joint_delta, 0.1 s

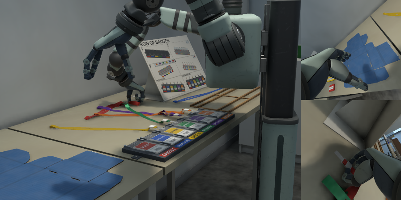R joints 109 1 9 78 53 -53 108, 457 -303 -3, -1 -1 -100, -78 -63 1, 7, tips 15 25 90, 16 52 91, 5 37 57, -8 34 51. L joints 155 2 -86 121 -71 -21 -35, 327 458 270, 0 0 -100, -100 0 0, 81, tips 13 10 103, 18 -89 104, 3 -90 105, -11 -90 102. Torso joints 665. Base. Camera 52 1310 427, 20 -95 -24, -98 -20 -2

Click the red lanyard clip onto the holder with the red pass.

R502499499500500498498493t501506498i501494498m500500498r500500498 B500500500
